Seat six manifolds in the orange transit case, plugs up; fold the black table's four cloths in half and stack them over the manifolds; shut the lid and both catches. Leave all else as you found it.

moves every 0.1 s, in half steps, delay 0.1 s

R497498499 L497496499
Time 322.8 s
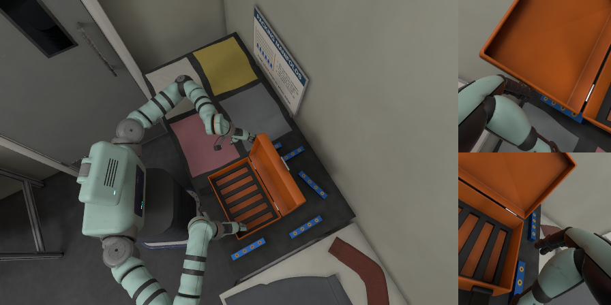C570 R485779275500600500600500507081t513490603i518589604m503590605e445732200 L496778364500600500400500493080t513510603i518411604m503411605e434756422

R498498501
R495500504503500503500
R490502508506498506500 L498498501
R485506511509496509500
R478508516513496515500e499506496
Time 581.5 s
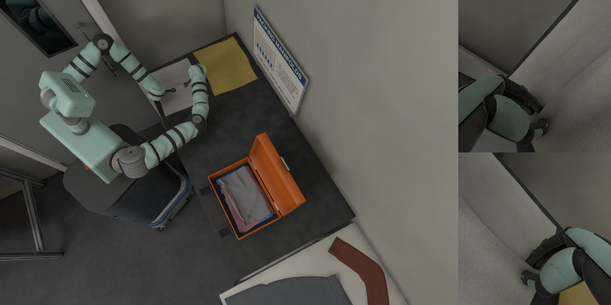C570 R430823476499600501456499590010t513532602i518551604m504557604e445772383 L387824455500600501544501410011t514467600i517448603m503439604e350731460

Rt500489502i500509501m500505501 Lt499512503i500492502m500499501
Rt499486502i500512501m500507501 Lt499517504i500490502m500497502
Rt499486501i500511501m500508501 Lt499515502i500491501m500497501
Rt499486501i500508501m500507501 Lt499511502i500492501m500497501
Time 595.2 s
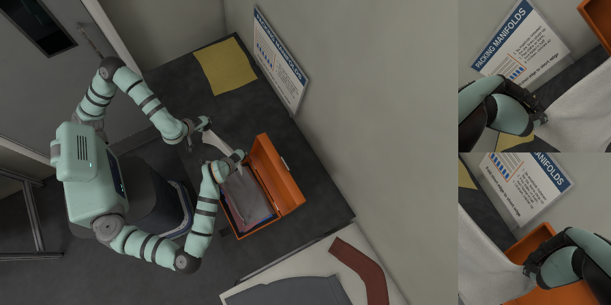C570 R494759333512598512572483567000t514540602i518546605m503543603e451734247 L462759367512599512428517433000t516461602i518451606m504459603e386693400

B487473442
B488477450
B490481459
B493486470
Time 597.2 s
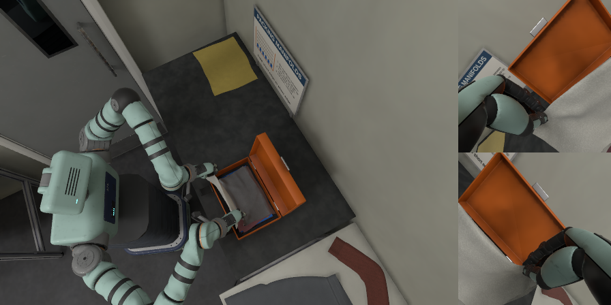C570 R491759284515599509585483550000t514540602i518546605m503543603e427734205 L467759324515599509415517450000t516461602i518451606m504459603e402693369

hold
hold
hold
hold
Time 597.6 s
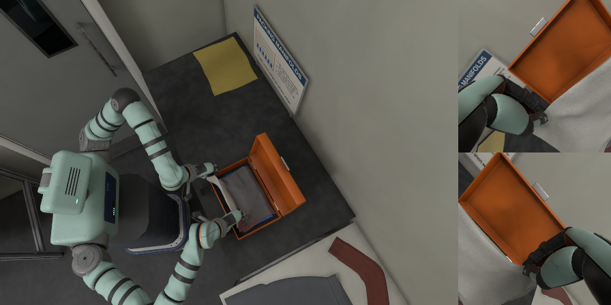C570 R491759284515599509585483550000t514540602i518546605m503543603e427734205 L467759325515599509415517450000t516461602i518451606m504459603e402693369

hold
hold
hold
hold
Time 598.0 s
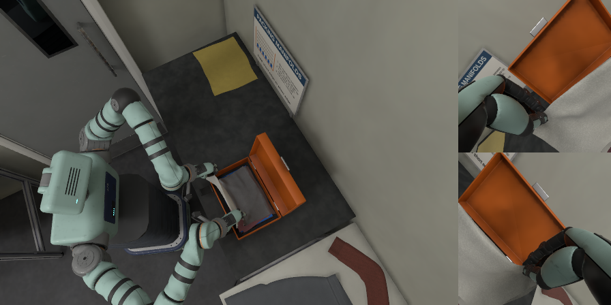C570 R491759284515599509585483550000t514540602i518546605m503543603e427734205 L467759324515599509415517450000t516461602i518451606m504459603e402693369

hold
hold
R498500501500502500500 L501500502500502500500
R501502502500504500500 L506504504500504500500
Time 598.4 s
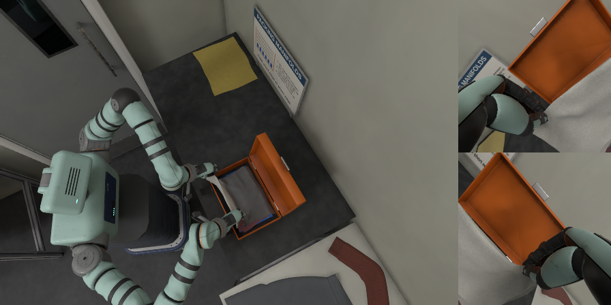C570 R491759284515599509585483550000t514540602i518546605m503543603e427734205 L467759324515599509415517450000t516461602i518451606m504459603e402693369

R505508503498506501500 L511510509500506500500
R508514504498506501500 L518514509498506501500
R508516504498506501500 L520516508498506501500
R508516504498508501500 L515516508498506501500
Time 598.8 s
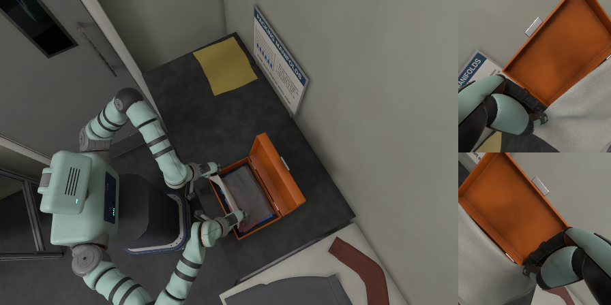C570 R493762284514599508587484547000t514540602i518546605m503543603e428734206 L471762326514599507413516453000t516461602i518451606m504459603e404695370

R503518501499506503500 L508518506499506503500
R498520501 L503520503
R498522501 L499524503498502501500
R496524499499500503500 L496526501499500503500
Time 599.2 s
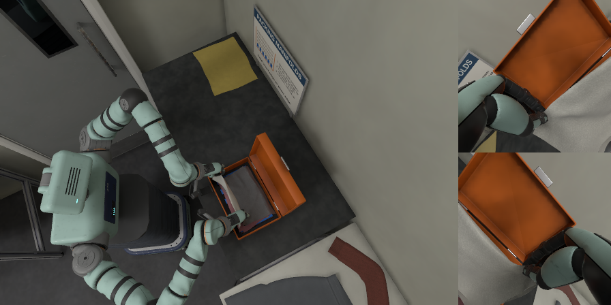C570 R494767284513599506589485544000t514540602i518546605m503543603e429736207 L473767327513599506411514456000t516461602i518451606m504459603e407698371

R496524501 L496524501499500503500
R498524501499500503500 L496524501499500503500
R499522503499500503500 L496522501499498503500
R501520504499498503500 L498518501499498503500
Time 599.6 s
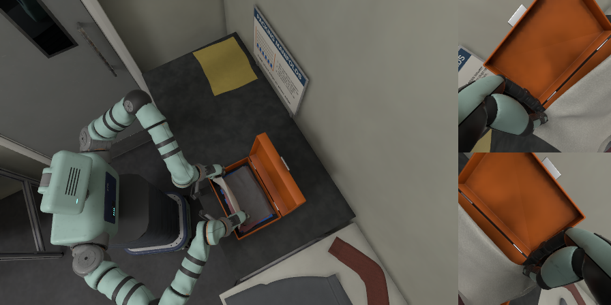C570 R494773284511599506589488544000t514540602i518546605m503543603e430739207 L472773326511599506411512456000t516461602i518451606m504459603e409701372

R501518504499498503500 L499518503497498503500
R503516503499498503500 L499518503
R504516505499498503500 L501516504499498503500
R504516505499496503500 L501516504499496503500
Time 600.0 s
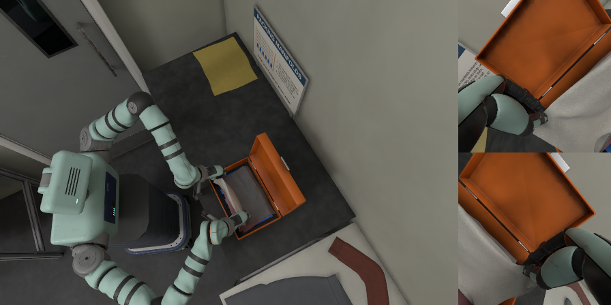C570 R495778284509600505588490546000t514540602i518546605m503543603e431741208 L473778326509600504411510455000t516461602i518451606m504459603e411704371

R508516506 L504516505
R511514509496498501500 L508516506499498503500
R514512510 L511514509
R515512512499498503500 L512512511498498501500
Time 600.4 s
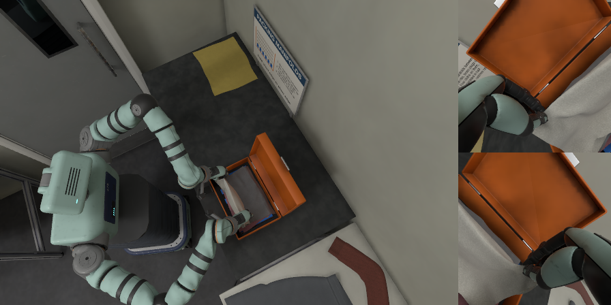C570 R497782286507600503588492548000t514540602i518546605m503543603e432744211 L475782327506600504412507452000t516461602i518451606m504459603e413707371

R515514512499498503500 L512512511498498501500
R514514510499498503500 L511514509499498503500
R516512509499498503500 L513512508499498503500
R516512511 L513512508499498503500
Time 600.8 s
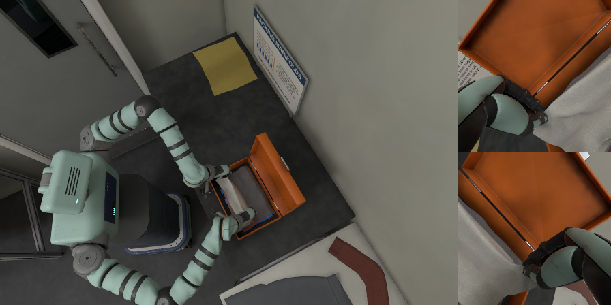C570 R501786288504600503587495549000t514540602i518546605m503543603e434746215 L478786329505600503413506451000t516461602i518451606m504459603e415710371

R516512511498498501500 L512514511498498501500
R516514509 L512514511498498501500
R514516510 L514516510
R516516509501500497500 L516518509501500497500
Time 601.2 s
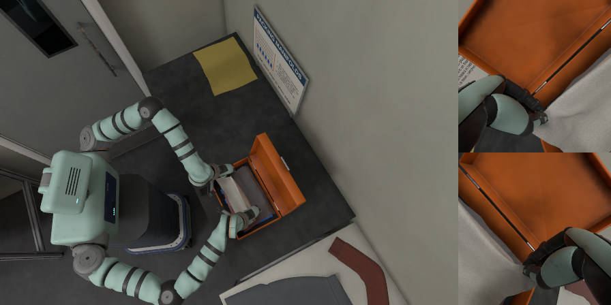C570 R505790290503600502586496550000t514540602i518546605m503543603e436748220 L481790331503600502414504449000t516461602i518451606m504459603e416713372

R516516511 L516516509
R515518512501500497500 L514518510501498497500
R515518512 L514518510
R516518509501498496500 L514518510501500497500
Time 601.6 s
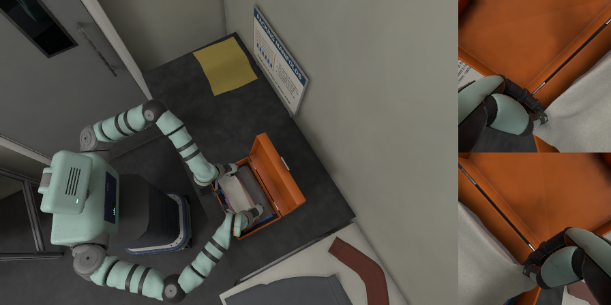C570 R510794292504600503586495551000t514540602i518546605m503543603e437751224 L485794333505600503414505449000t516461602i518451606m504459603e418717371

R516516509 L515518512501500496500
R516516511501500497500 L516516509
R516516511501500497500 L516518509501500497500
R514518510501500497500 L514518510
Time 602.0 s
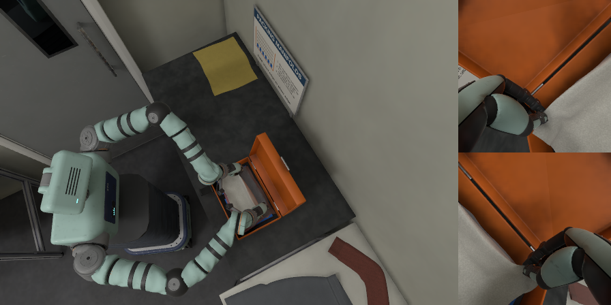C570 R514799295506600504585493551000t514540602i518546605m503543603e438755228 L489799335506600503414507449000t516461602i518451606m504459603e420721371

R511518509503500495500 L511518509501500497500
R511516507 L509516508503500495500
R508516506501500496500 L508514506503500495500
R506514504503500495500 L506516506501498496500
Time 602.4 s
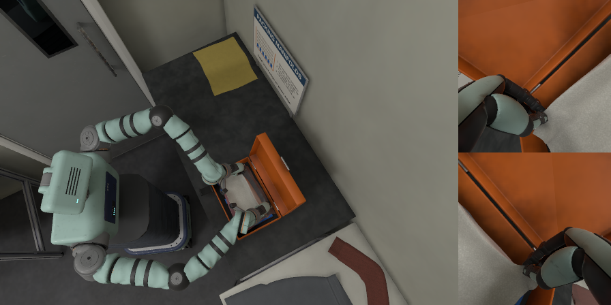C570 R517803297508600505585491552000t514540602i518546605m503543603e439758232 L493803337509599505415510449000t516461602i518451606m504459603e422725370

R504514505503500495500 L506516506503500495500
R504514505503500495500 L506514504
R503510503 L503510503501500497500
R501506502 L501506504
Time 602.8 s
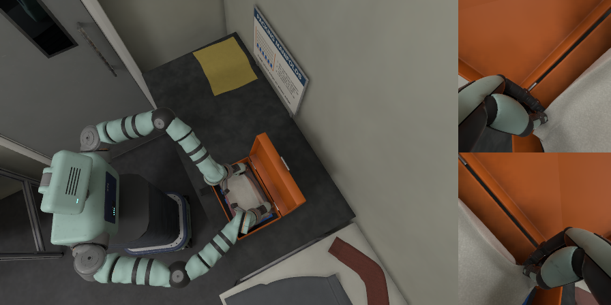C570 R519807298511599507585487552000t514540602i518546605m503543603e439761234 L495807338511599507415513449000t516461602i518451606m504459603e423728369

L499502503501500497500
hold
hold
hold
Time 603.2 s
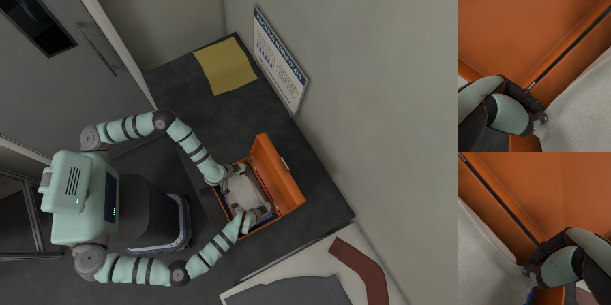C570 R520808298512599507585487551000t514540602i518546605m503543603e439762235 L495808338512599507415514449000t516461602i518451606m504459603e423729368

R498496501
Rt501517491i498484492m500496498 Lt500481490i498518492m500502498
Rt500503498i499495497m500504501 Lt498495497i499507496m500494500
Rt498487502i499508500m500513502 Lt497512501i498495499m499485502
Rt498480503i498512500m500515502 Lt496519502i497490500m500487502
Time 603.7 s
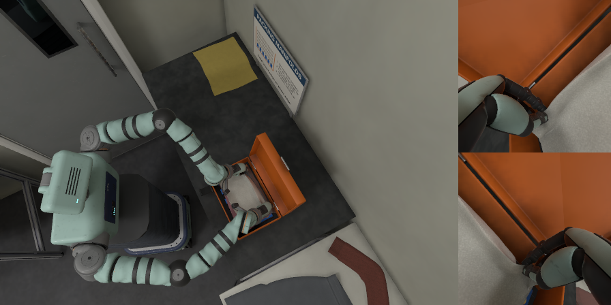C570 R520808298512599507585487551000t515539602i520548605m503545603e439762235 L495808338512599507415514449000t516461602i520451605m504457603e423729368

Rt499478502i498512500m500513501 Lt497521502i498489500m500485502
Rt499488501i499507500m500506500 Lt499512501i500493500m500493501
Rt500496500i500502500m500502500 Lt500504501i500498500
hold
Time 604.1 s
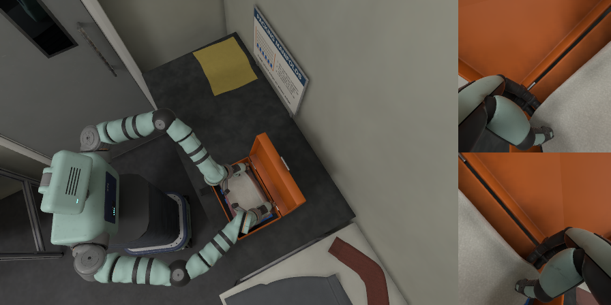C570 R520808298512599507585487551027t513519604i517559605m503559605e439762235 L495808338512599507415514449027t513480604i517441605m504441605e423729368

Rt500501500 L498496501
R496492499 L498492501
R494488500 L496488499
R493484498 L493486498
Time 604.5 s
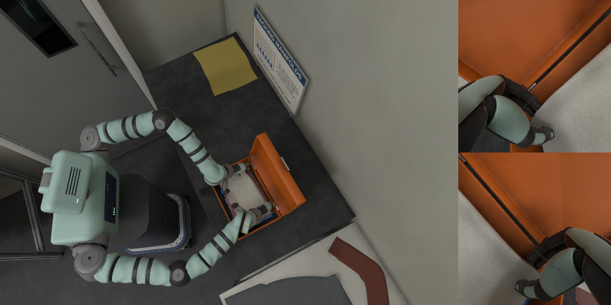C570 R520808298512599507585487551027t513520604i518559605m503559605e439762235 L495808338512599507415514449026t513480605i518441605m504441605e423729368

R492480496 L493482498
R492478496 L494478500
R491476499 L493476498
R491474497 L491476497
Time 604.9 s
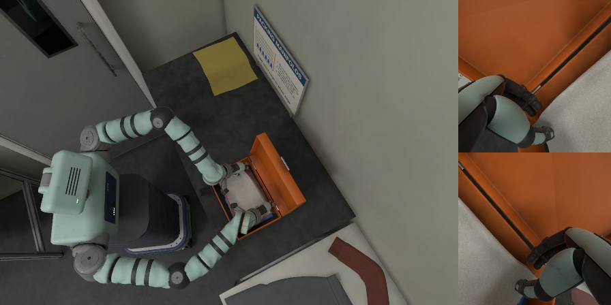C570 R519804297512599507585487551026t513520604i518559605m503559605e439760233 L494804338512599507415514449026t513480605i518441605m504441605e422726369

R487470492t500498500i500501500m500501500e500482487 L489472493500498500500t500501500i500499500m500499500
R483464487500498500500 L485468486498498501500
R478458480500496500500t500496500i500504500m500503500 L478464480499498503500t500503500i500497500m500497500
R474452473499494503500 L474458473499496503500
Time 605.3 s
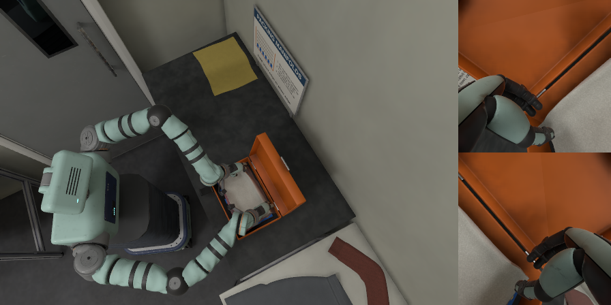C570 R516797295512599507584486552029t513518604i518560605m503560605e438756229 L492798336512599507416513448028t513481605i518440605m504440605e421722369

R473448469499494503500t500495500i500505500m500505500 L470454468499494503500t500504500i500496500m500496500
R473446469499494503500 L470452466499494503500t500504500
R471446470497494505500t500495500i500504500m500505500 L470454466499494503500t500504500i500496500m500496500
R470446468497494505500i500503500 L470454466499494503500t500504500i500497500m500497500
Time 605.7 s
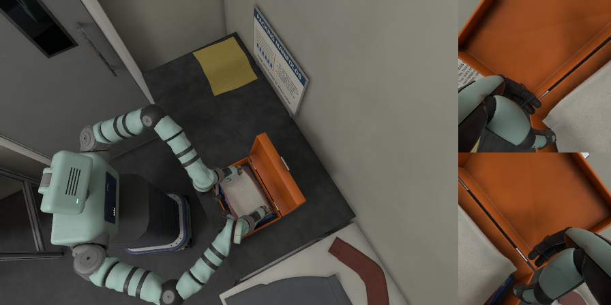C570 R511787288510599506582488556038t512514604i518565605m503565605e436751220 L486789328510599506418512444036t513485605i518436605m504436605e418715365

R472446467499492503500t500496500i500505500m500504500 L468454467499494503500t500504500i500496500m500496500
R473446469499492503500t500496500m500504500 L468454467499494503500t500504500i500496500m500497500
R471446470499494503500t500496500i500504500m500504500 L470452466499496503500t500504500i500496500m500496500
R471448470497494503500t500496500i500504500m500504500 L470452466499496503500t500504500i500496500m500496500
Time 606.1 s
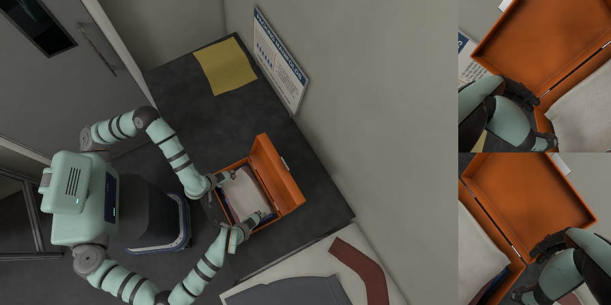C570 R505775281508600506579490560048t512509604i518570605m503570605e433745212 L479779320508600506420510441045t512489605i518432605m503432605e415709360

R473452471497494503500t500496500i500504500m500504500 L468454467499494503500t500504500i500496500m500496500
R477454474499496503500t500496500i500504500m500504500 L468454467499494503500t500504500m500496500
R481464481499496503500 L471456470499494503500t500504500i500496500m500496500
R488476489 L475462475
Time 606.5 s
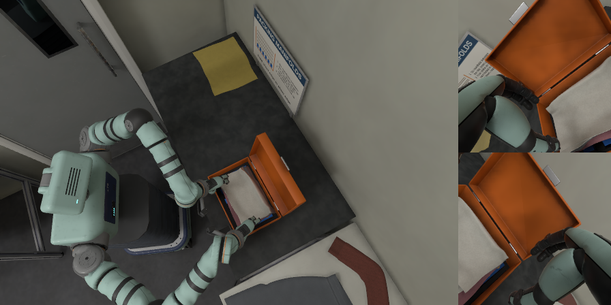C570 R500766274507600505577492563057t512505604i518574605m503574605e429740206 L472769312506600505422508437054t512494605i518428605m503427605e411703355

R492486496 L481470481498498501500t500503500m500498500
L485480488498498501500i500499500
L492488494
L496494499
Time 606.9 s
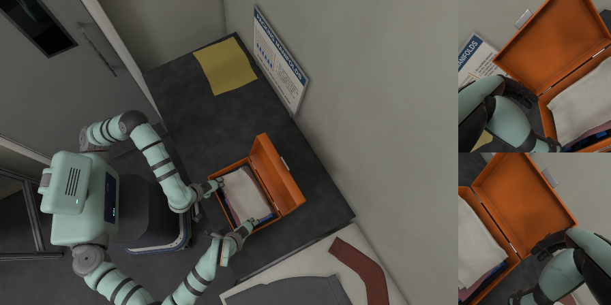C570 R499764273506600504576493564058t512504604i518575605m503575605e428738205 L469764308506600504424507436059t512497605i518425605m503425605e408700352

R496496501
hold
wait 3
L497496505
R497496503
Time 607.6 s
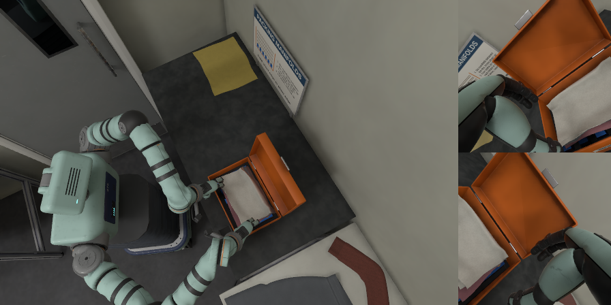C570 R499764273506600504576493564058t512504604i518575605m503575605e428738205 L469764308506600504424507436059t512497605i518425605m503425605e408699352

hold
hold
hold
B499502504
B498508516
